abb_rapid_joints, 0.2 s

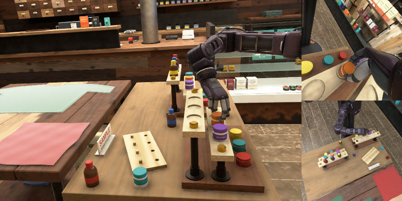R joints 94 61 -96 110 122 -64 -58, 412 -143 151, 1 1 -100, -15 99 1, 34, tips 13 13 105, 20 59 105, 5 60 106, -8 36 47, -18 35 43. Torso joints 622. Base. Camera 742 529 477, -16 -93 -34, -98 19 -7
MoveAbsJ [93.9,60.6,-95.9,110.2,121.5,-63.6,-57.6], vmax, fine, tool0;
g_MoveTo 33.8;
Set_thumb [13.1,12.8,104.7];
Set_index [19.7,58.7,105.3];
Set_middle [5.4,59.6,105.9];
Set_ring [-8.1,35.8,47.1];
Set_little [-18.4,35.4,42.9];
Set_torso [621.7];
Set_base [0.0,0.0,0.0];

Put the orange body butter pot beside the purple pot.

MoveAbsJ [93.3,60.6,-96.0,110.2,121.1,-63.2,-57.9], vmax, fine, tool0;
g_MoveTo 18.8;
Set_thumb [14.9,32.7,100.7];
Set_index [18.9,49.2,103.3];
Set_middle [5.8,49.6,102.7];
Set_ring [-8.2,35.0,47.7];
Set_little [-18.1,35.4,43.0];
